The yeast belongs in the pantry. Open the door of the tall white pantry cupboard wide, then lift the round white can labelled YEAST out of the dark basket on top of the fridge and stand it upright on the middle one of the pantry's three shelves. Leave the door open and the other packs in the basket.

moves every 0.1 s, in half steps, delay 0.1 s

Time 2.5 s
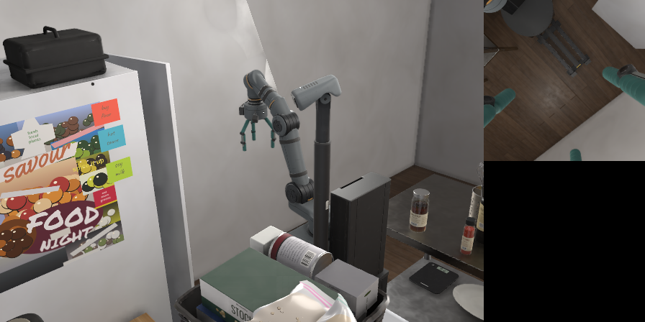C525 R501717750500600500422500437128e529678712

hold
hold
hold
hold
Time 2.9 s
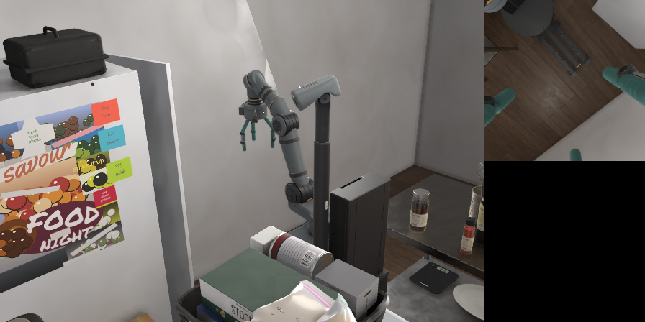C525 R501717751500600500422500437128e529678712

hold
R495504493496502503460
R487510482493502505460
R475518469486504509460
R464526457482508513460
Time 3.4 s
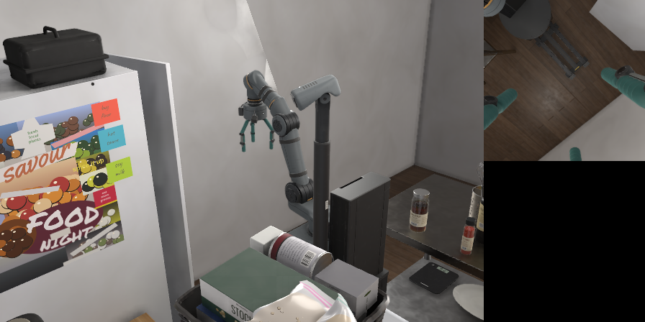C525 R500718749498600498422497438121e529678712

R454534445476510517460
R447538437471510521460
R444538433471512521460
R443538432471512521468
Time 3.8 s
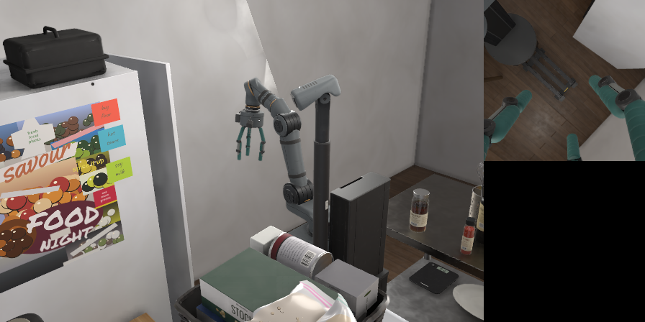C525 R490725738486597481419478445086e531676707

R443538432470512523500
R444536433470512523500
R444536433471512521500
R444536433471510521500
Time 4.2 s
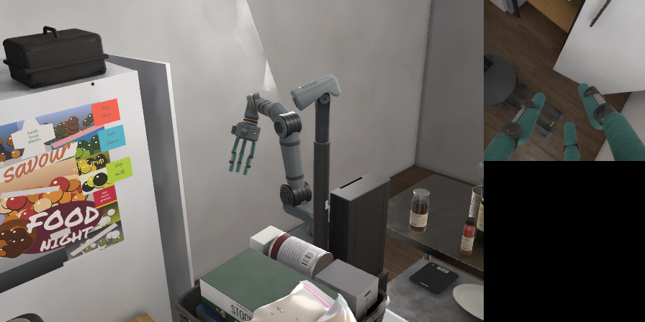C525 R479733725471589464420457458055e530675700

R444536435471510521500
R445536436471512521500
R445536436471512521500
R446536434470512523500
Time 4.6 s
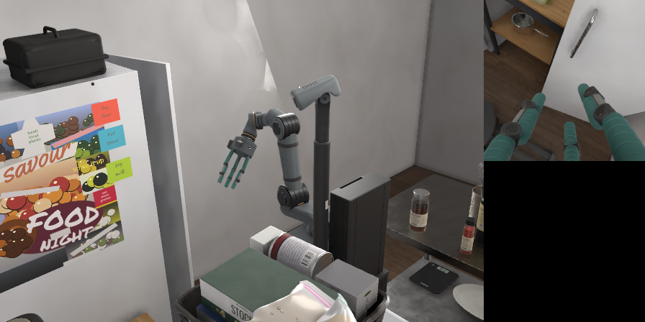C525 R467741711454573449426437477054e528675697

R445536436471510521500
R445536436473510522500
R445536436473512522500
R447536437471512521500
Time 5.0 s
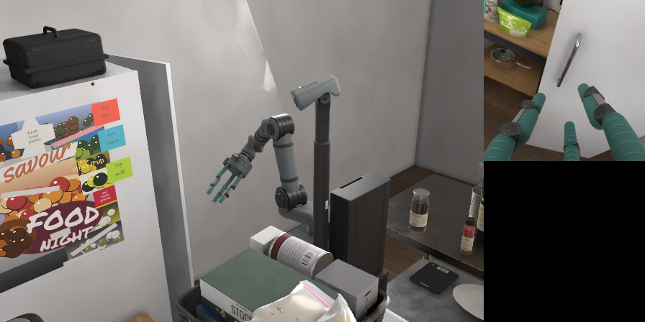C525 R455749697439552440436423498054e522677699

R452532444475510518500
R460528455481508515500e441536532
R472518467486506511500e454532519
R482510477492504507500
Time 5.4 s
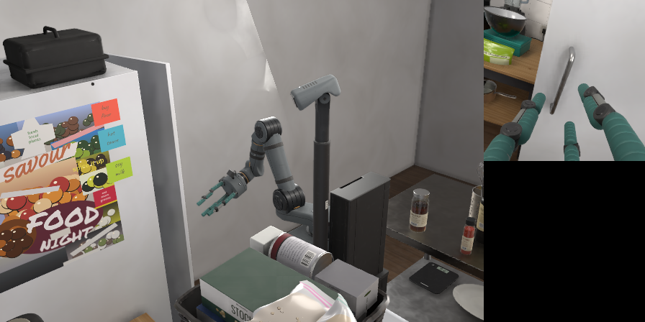C525 R443757683427528437450416521054e510683708

R492504489495502504500
hold
hold
hold
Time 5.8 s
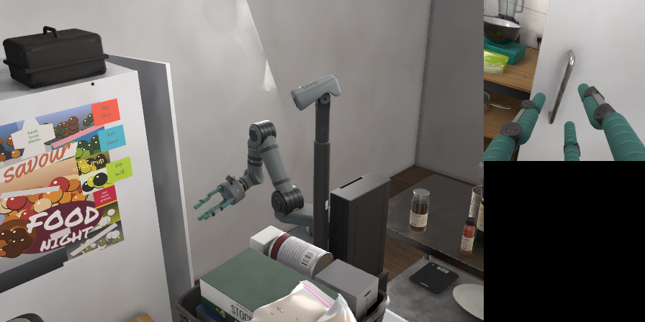C525 R441758680425522437453416526054e506686710

R495504497501500498492
R488508492
R478516482503500499500e479510485
R470524475e470516475
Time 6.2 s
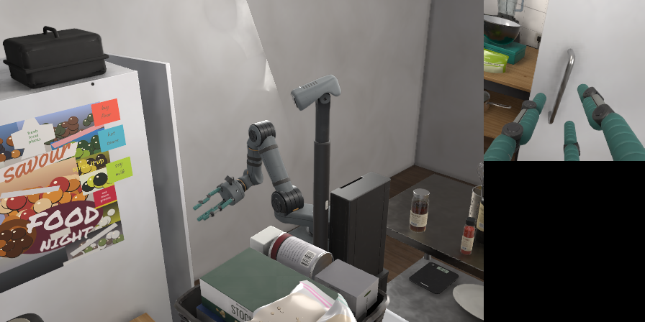C525 R439759680425523437453416526049e505686709

R461530466504500497500e463520472
R457532462e459518474
R456530464504500497500e460516473
R458524467
